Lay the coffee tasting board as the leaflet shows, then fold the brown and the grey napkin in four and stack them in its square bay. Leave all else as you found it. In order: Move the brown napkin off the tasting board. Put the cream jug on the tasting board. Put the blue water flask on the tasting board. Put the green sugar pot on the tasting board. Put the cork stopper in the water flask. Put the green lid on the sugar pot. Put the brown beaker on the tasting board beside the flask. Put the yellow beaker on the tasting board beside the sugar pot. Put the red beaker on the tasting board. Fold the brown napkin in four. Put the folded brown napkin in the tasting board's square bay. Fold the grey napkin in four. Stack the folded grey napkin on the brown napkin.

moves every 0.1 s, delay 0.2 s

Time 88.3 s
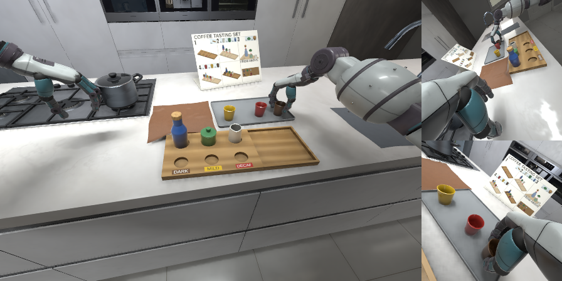C542 R577597418500600500448500586040t521527653i530586654m506588654e635565295 L392570366500600500419500442064t522484653i530399654m506400654e336555254 E500542

hold
hold
R500486500
R500471500
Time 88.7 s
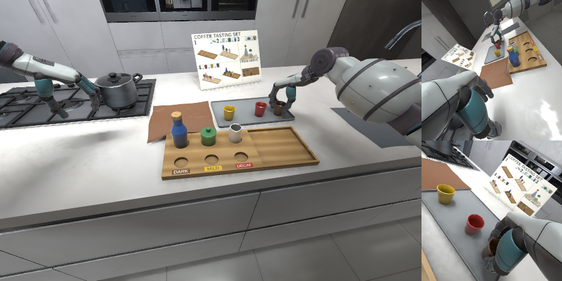C542 R577597418500600500448500586038t521528653i530586654m506588654e635565295 L392570366500600500419500442064t522484653i530399654m506400654e336555254 E500542

R497455498
R492449494
R480451486500498500500e500480505
R469461477500497500500e502484502
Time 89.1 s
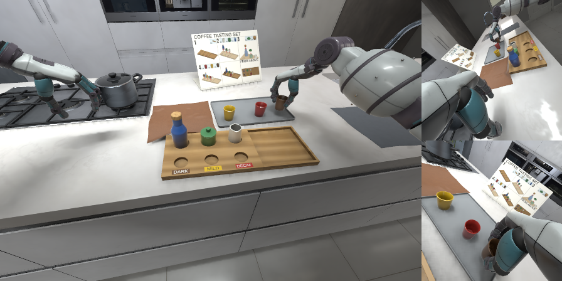C542 R576587418500600500448500586038t521528653i530585655m506587655e635561296 L392570366500600500419500442064t522484653i530399654m506400654e335555254 E500542

R460477470500496500500e503492499
R456489466499496500500
R453497464499495500500
R452499464499495500500
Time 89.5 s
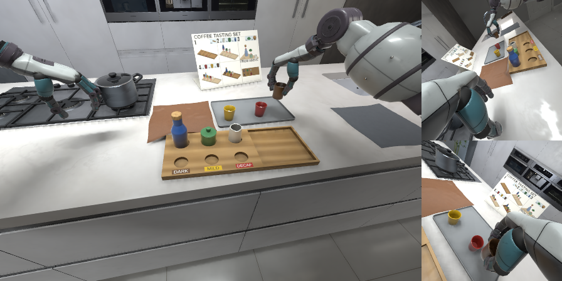C542 R563571408500600500445500583038t521528653i530585655m506587655e636555297 L392570366500600500419500442064t522484653i530399654m506400654e336555254 E500542

R452500464500495501500
R452500464500495501500e496502503
R453500464499495500500e495499505
R452499464499495500500
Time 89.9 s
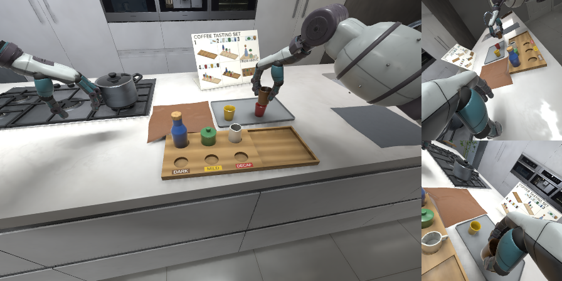C542 R546570395500600500440500580038t521528653i530585655m506587655e635557297 L392570366500600500419500442064t522484653i530399654m506400654e336555254 E500542

R452501464499495501500
R452500465499495501500
R453500465499496500500
R452499464500496500500
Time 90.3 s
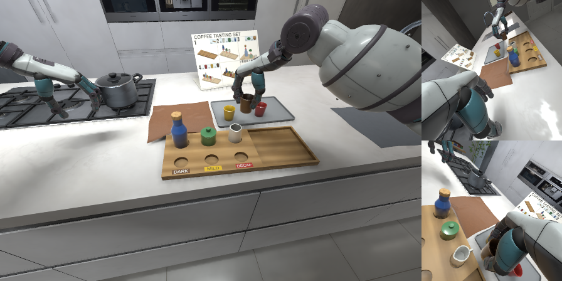C542 R527570380500600500435500576038t521528653i530585655m506587655e632558300 L392570366500600500419500442064t522484653i530399654m506400654e336555254 E500542

R452499464500495500500e482501515
R452499464500495501500e480499516
R452500464499495500500e476499518
R453500464499495500500e472500519
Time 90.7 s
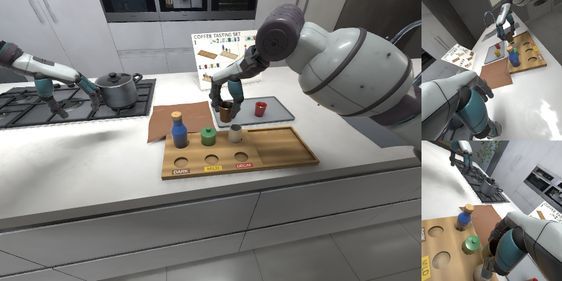C542 R508570365500600501430500572038t521528653i530585655m506587655e625559306 L392570366500600500419500442064t522484653i530399654m506400654e336555254 E500542

R453501464500495500500e470501519
R454504465500495501500e469503518
R458512468499496501500e471507515
R466522474499496500500
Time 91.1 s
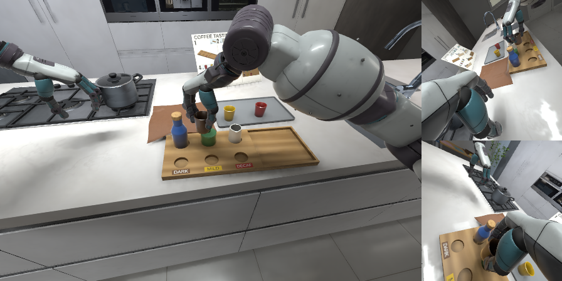C542 R486571348500600500425500566038t521528653i530585655m506587655e610559315 L392570366500600500419500442064t522484653i530399654m506400654e336555254 E500542

R477531481
R486535489
R494534494
R498529497
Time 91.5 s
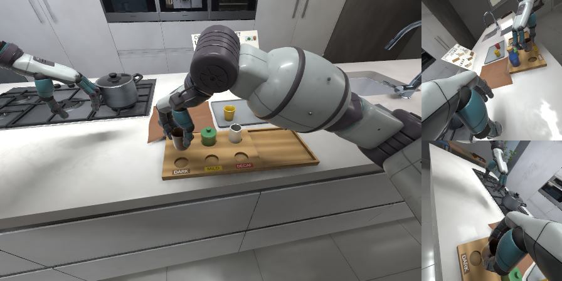C542 R475579339501600500422501563038t521528653i530585655m506587655e604563318 L392570366500600500419500442064t522484653i530399654m506400654e336555254 E500542

R500517499t503523495m500491497
hold
hold
hold
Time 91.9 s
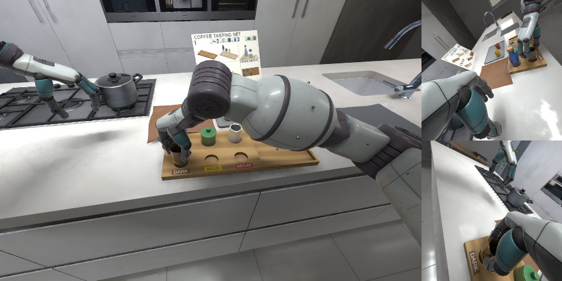C542 R473590338500600500422500563038t522528653i530585655m506587654e603570316 L392570366500600500419500442064t522484653i530399654m506400654e335555254 E500542

R500501501
R500503501
R500505501
R501505500
